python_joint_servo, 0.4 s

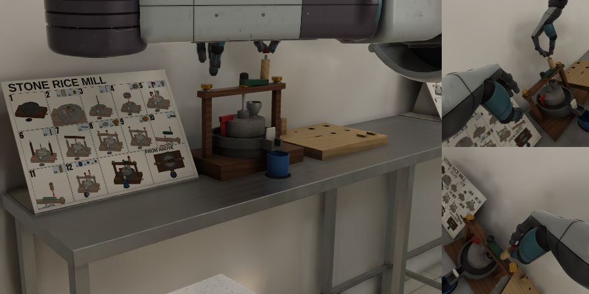R joints 113 47 -71 114 67 -74 45, 735 -84 323, 5 7 -100, 92 38 7, 6, tips 21 45 153, 34 70 155, 9 71 154. L joints 114 76 -82 137 50 -45 55, 634 190 305, 35 -24 -91, -84 36 -41, 40, tips 22 -28 153, 34 -89 155, 9 -88 154. Torso joints 431. Base. Camera -373 957 419, 76 -60 -25, -62 -78 0
right.servo_j([1.975, 0.821, -1.240, 1.986, 1.161, -1.289, 0.784])
right.gripper.move(0.006)
right.move_thumb(0.021, 0.045, 0.153)
right.move_index(0.034, 0.070, 0.155)
right.move_middle(0.009, 0.071, 0.154)
left.servo_j([1.982, 1.335, -1.423, 2.387, 0.873, -0.784, 0.962])
left.gripper.move(0.040)
left.move_thumb(0.022, -0.028, 0.153)
left.move_index(0.034, -0.089, 0.155)
left.move_middle(0.009, -0.088, 0.154)
torso.move(0.431)
base.move(0.000, 0.000, 0.000)

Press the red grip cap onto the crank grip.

right.servo_j([1.964, 0.822, -1.243, 1.992, 1.146, -1.283, 0.788])
right.gripper.move(0.000)
right.move_thumb(0.022, 0.068, 0.145)
right.move_index(0.031, 0.058, 0.150)
right.move_middle(0.008, 0.060, 0.149)
